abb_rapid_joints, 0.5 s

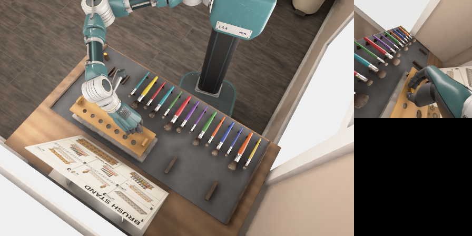R joints 69 63 -70 91 109 -68 -55, 533 -233 105, 0 -1 -100, 25 97 0, 13, tips 15 33 125, 23 61 126, 6 61 126, -10 40 66, -21 39 60. Torso joints 655. Base. Camera 849 -14 1083, -37 -7 -92, -31 95 6
MoveAbsJ [68.9,62.7,-70.0,91.1,109.4,-67.9,-54.8], vmax, fine, tool0;
g_MoveTo 12.9;
Set_thumb [14.7,33.0,124.8];
Set_index [23.4,60.7,126.0];
Set_middle [6.1,61.0,125.6];
Set_ring [-9.8,40.2,66.1];
Set_little [-20.9,39.1,59.9];
Set_torso [654.9];
Set_base [0.0,0.0,0.0];

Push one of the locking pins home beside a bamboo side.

MoveAbsJ [68.9,62.7,-70.1,91.0,109.4,-67.9,-54.8], vmax, fine, tool0;
g_MoveTo 0.0;
Set_thumb [15.4,42.6,122.5];
Set_index [23.1,52.7,124.1];
Set_middle [6.1,55.3,123.7];
Set_ring [-9.8,40.2,65.2];
Set_little [-20.8,39.1,58.9];
Set_base [0.0,-0.1,0.0];
